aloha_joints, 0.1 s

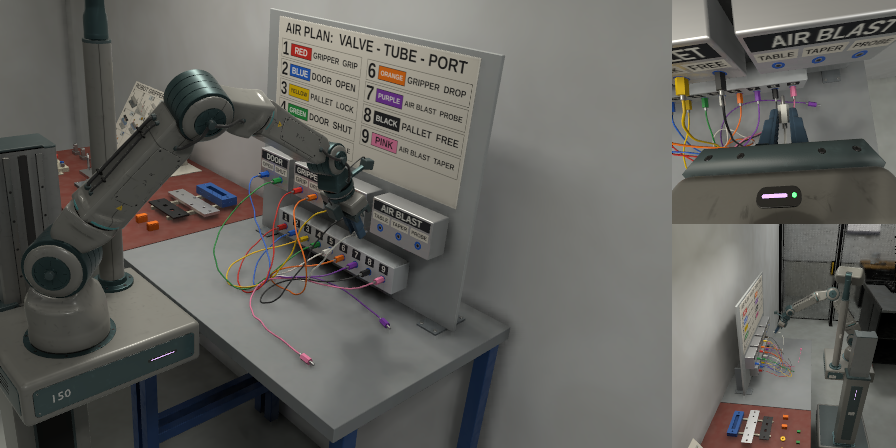R joints -48 35 39 94 -33 31 14, 199 627 1076, 3 49 -87, 100 -5 1, 15. Torso joints 573. Base. Camera 1134 -387 1686, -65 65 -40, 68 73 8
[-0.843, 0.612, 0.681, 1.644, -0.579, 0.534, 0.243, 0.13, 0.573, 0.000, 0.000, 0.000]

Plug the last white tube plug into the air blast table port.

[-0.870, 0.681, 0.689, 1.549, -0.588, 0.572, 0.195, 0.00, 0.573, 0.000, 0.000, 0.000]
